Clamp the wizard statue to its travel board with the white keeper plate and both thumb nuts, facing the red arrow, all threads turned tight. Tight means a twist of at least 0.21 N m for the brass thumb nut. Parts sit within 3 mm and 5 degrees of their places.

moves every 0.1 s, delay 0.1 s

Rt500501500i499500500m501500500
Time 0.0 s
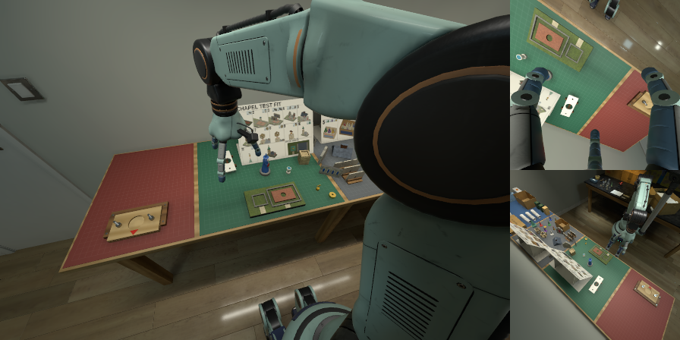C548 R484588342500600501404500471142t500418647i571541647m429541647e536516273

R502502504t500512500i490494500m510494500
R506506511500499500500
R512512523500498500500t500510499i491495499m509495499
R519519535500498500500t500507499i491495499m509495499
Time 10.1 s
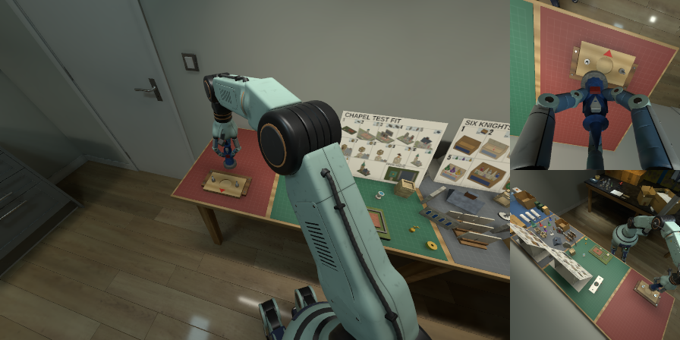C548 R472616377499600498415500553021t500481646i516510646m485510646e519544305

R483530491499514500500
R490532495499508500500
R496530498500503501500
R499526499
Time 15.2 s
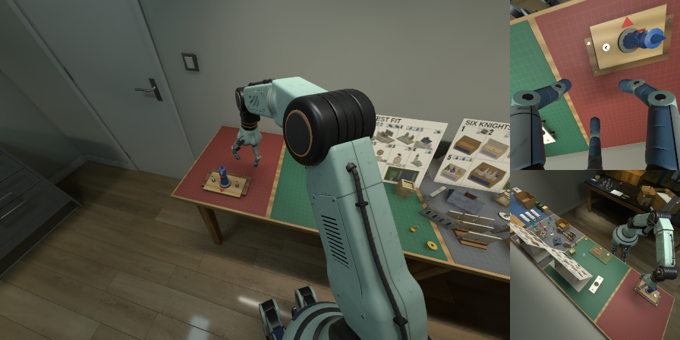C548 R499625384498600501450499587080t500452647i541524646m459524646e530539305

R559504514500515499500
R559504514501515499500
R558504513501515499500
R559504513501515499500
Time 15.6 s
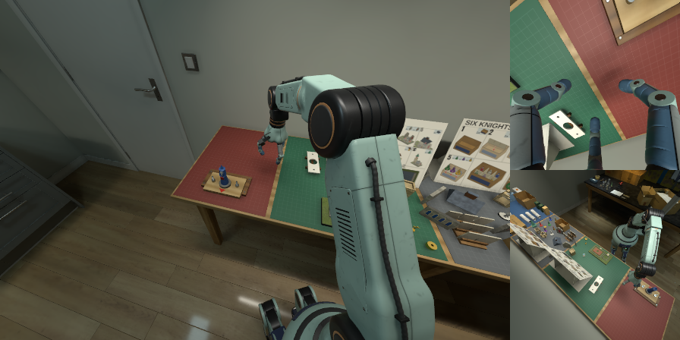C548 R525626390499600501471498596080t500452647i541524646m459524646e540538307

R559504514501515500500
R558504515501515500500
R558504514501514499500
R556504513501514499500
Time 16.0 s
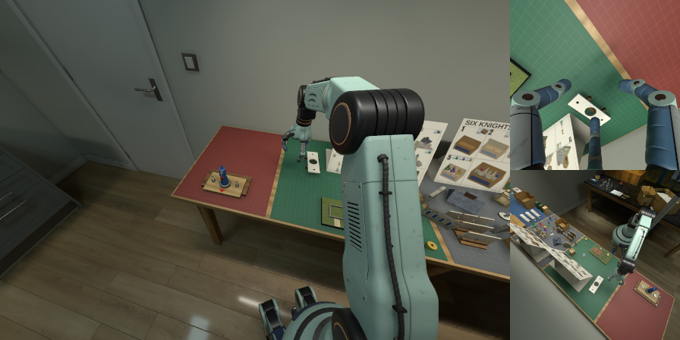C548 R551628396499600503494497600080t500452647i541524646m459524646e550541311

R549505511501512499500
R538508509501509499500
R526517506501507499500
R516526504501504500500
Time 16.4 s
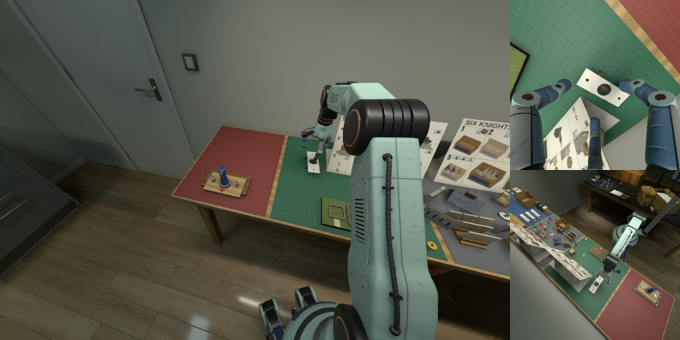C548 R572631401500600503512497599080t500452647i541524646m459524646e559547316

R507531502501502500500
R502530500
R499521500
R499510500
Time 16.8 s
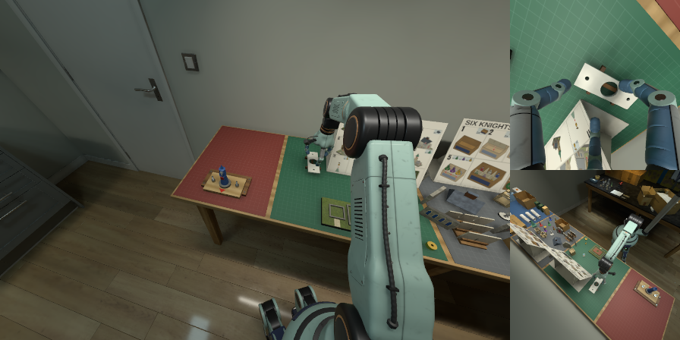C548 R577643403500600504516496599080t500452647i541524646m459524646e562552319

R500504500
hold
hold
hold
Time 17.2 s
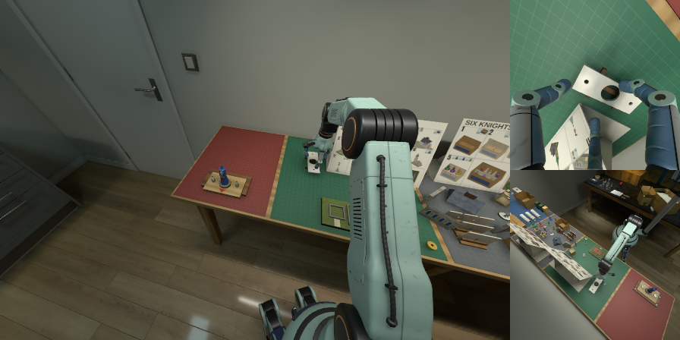C548 R577646403500600504516496599080t500452647i541524646m459524646e562553320

R500506499
R500513499
R501519499
R501522499
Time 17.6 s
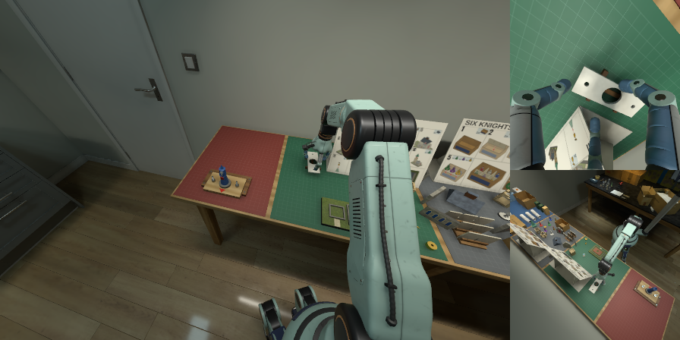C548 R577650402501600505516495599080t500452647i541524646m459524646e562554320

R501523499
R500520499
R500514500
R500507500
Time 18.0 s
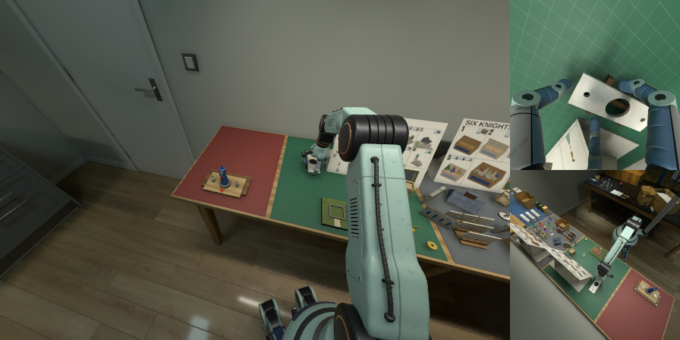C548 R577659402500600504516496599080t500452647i541524646m459524646e562557323

R500503500
hold
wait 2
Rt500505499i496497500m504497500
hold
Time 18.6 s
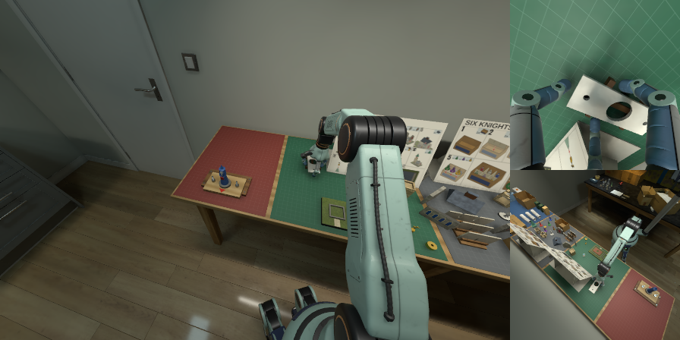C548 R577660402500600505516495599080t500452647i541524646m459524646e562558323

Rt500505500i496497500m504497500
Rt500504500i496498500m504498500
Rt500504500i496498500m504498500
Rt500505500i496498500m504498500
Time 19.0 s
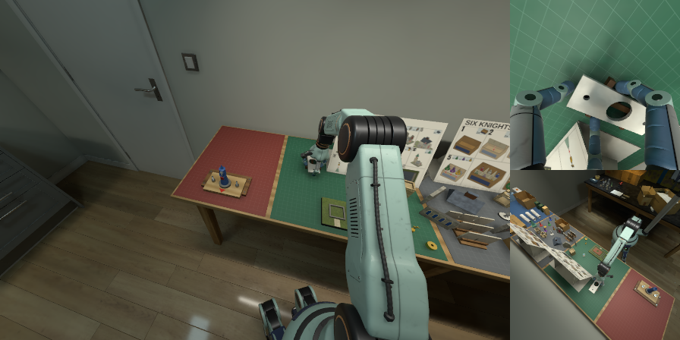C548 R577660402500600505516495599069t500458646i537521646m463521646e562558323

Rt500500501i499500500m501500500
Rt500503499i495497499m505497499
R500499501t500506498i491495498m509495498
R500493501
R500485500t500507499i491495498m510495498
R500472500t500506499
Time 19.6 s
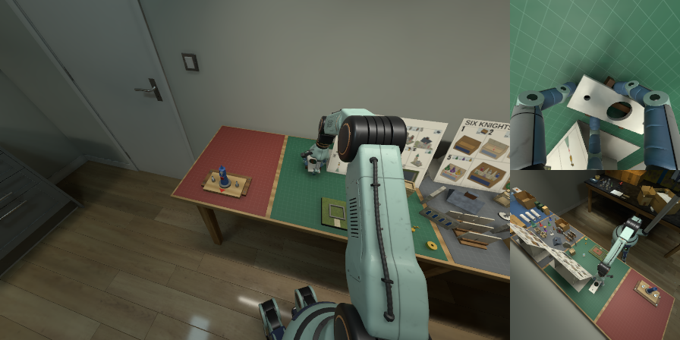C548 R577659402500600504516496599064t500461646i535520646m465520646e562558323

R500461500
R500455500
R500456499499499500500
R496462499499498500500
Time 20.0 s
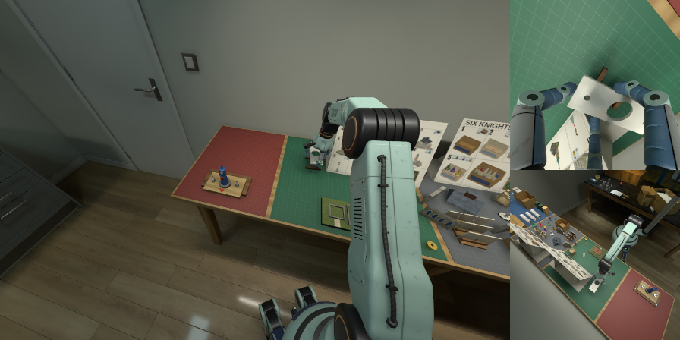C548 R577643402501600505516495599064t500461646i535520646m465520646e562551319

R490469497500496500500
R481480495500492500500
R472488492499488500500
R462493489499484500500
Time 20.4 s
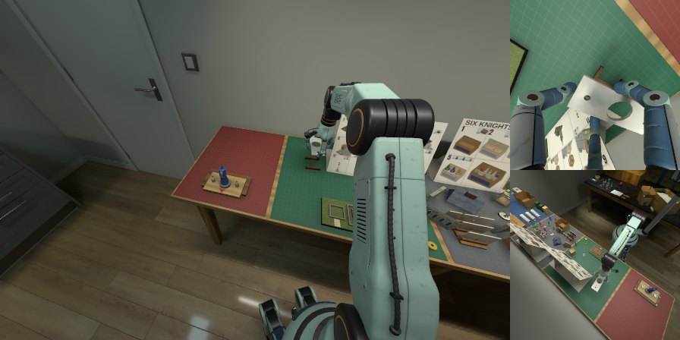C548 R572630401500600505509495599064t500461646i535520646m465520646e559545315

R454494487499481500500
R446494484499477500500
R442494483500475500500
R441494483500476501500
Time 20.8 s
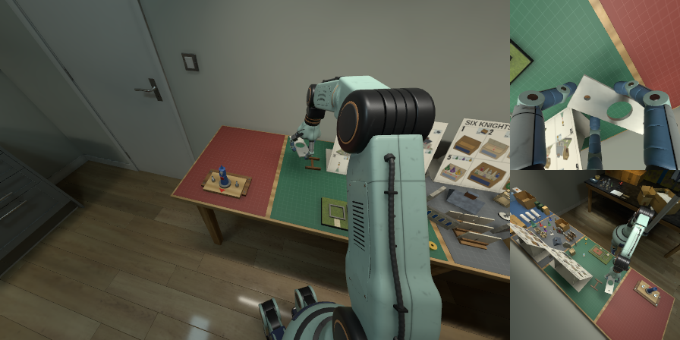C548 R553627395500600503480497598064t500461646i535520646m465520646e551539310

R441494483499476501500
R442494484499476501500
R441493484499475501500
R441494483500475501500i490496498
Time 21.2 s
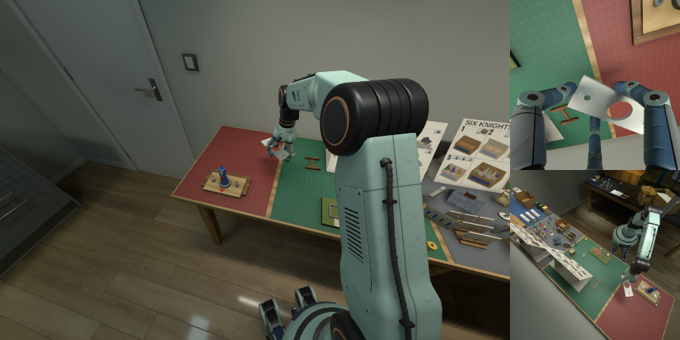C548 R527624387498600503445497584064t500461646i535520646m465520646e541535304

R442494483500475501500
R441494482500475501500
R443495484500476501500
R449495486500479502500
